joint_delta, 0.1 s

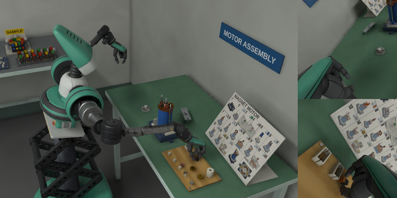R joints -6 100 8 90 78 -43 5, 547 -577 31, 1 -32 -95, 100 2 0, 13, tips 15 27 124, 16 67 125, 6 44 75, -10 40 66, -22 39 60. L joints 89 59 -31 127 -90 104 -143, 410 183 248, -1 0 -100, -91 41 1, 8, tips 15 -31 124, 15 -63 126, 7 -44 74, -10 -40 66, -22 -39 59. Torso joints 172. Base. Camera -215 -1566 1161, 36 76 -54, 91 -41 3

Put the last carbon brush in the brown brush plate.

R499500500500500500501498t500502500i499498500m499500500r500500499l501500500 L500500500500500500500499t500500500i500501499m500500500r500500500l500500499 B500500500
